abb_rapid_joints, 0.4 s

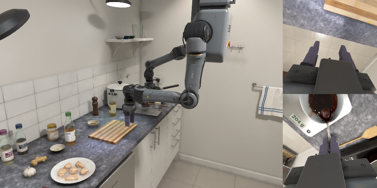R joints 56 30 -68 34 -69 -26 16, 549 -408 139, -5 -13 -99, 94 -34 0, 9. L joints -3 -2 7 99 -22 -95 20, 410 250 155, 0 0 -100, 8 -100 0, 55. Torso joints 770. Base. Camera -198 1371 708, 41 -87 -28, -90 -43 1
T_ROB_R: MoveAbsJ [55.6,29.7,-68.4,34.1,-68.7,-25.6,15.7], vmax, fine, tool0;
T_ROB_R: g_MoveTo 8.8;
T_ROB_L: MoveAbsJ [-3.3,-2.3,6.8,98.6,-22.2,-95.1,19.9], vmax, fine, tool0;
T_ROB_L: g_MoveTo 55.3;
Set_torso [770.1];
Set_base [0.0,0.0,0.0];

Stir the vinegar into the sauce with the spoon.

T_ROB_R: MoveAbsJ [56.9,25.2,-68.7,31.0,-68.8,-26.8,16.9], vmax, fine, tool0;
T_ROB_R: g_MoveTo 0.0;
T_ROB_L: MoveAbsJ [-3.4,-2.3,6.7,98.6,-22.2,-95.1,19.9], vmax, fine, tool0;
